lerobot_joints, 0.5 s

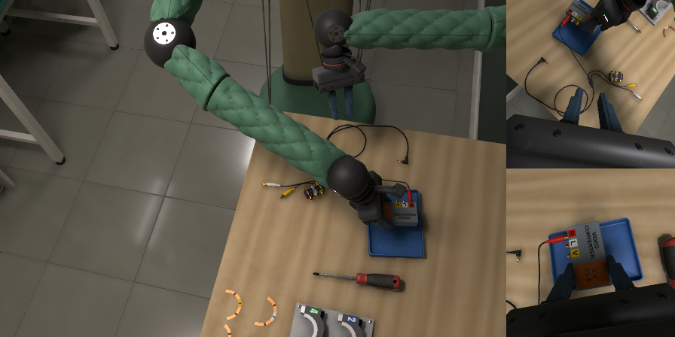R joints 71 14 -92 71 -87 53 -40, 868 160 65, -1 50 -87, 100 1 0, 52. L joints 60 35 -81 125 -145 101 102, 655 54 180, 49 12 -86, 33 -94 6, 26. Torso joints 845. Camera 1416 -23 1264, -49 -11 -87, -5 99 -9
{"right_j1.pos": 70.9, "right_j2.pos": 14.3, "right_j3.pos": -91.9, "right_j4.pos": 70.8, "right_j5.pos": -86.7, "right_j6.pos": 53.2, "right_j7.pos": -40.1, "right_grip.pos": 47, "left_j1.pos": 60.4, "left_j2.pos": 35.0, "left_j3.pos": -80.5, "left_j4.pos": 125.0, "left_j5.pos": -145.3, "left_j6.pos": 101.1, "left_j7.pos": 101.7, "left_grip.pos": 23, "t1.pos": 845.3}

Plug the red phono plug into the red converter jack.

{"right_j1.pos": 70.0, "right_j2.pos": 12.8, "right_j3.pos": -92.4, "right_j4.pos": 68.7, "right_j5.pos": -87.8, "right_j6.pos": 51.6, "right_j7.pos": -39.1, "right_grip.pos": 38, "left_j1.pos": 60.4, "left_j2.pos": 34.9, "left_j3.pos": -80.4, "left_j4.pos": 125.0, "left_j5.pos": -145.1, "left_j6.pos": 101.2, "left_j7.pos": 101.7, "left_grip.pos": 23, "t1.pos": 845.4}
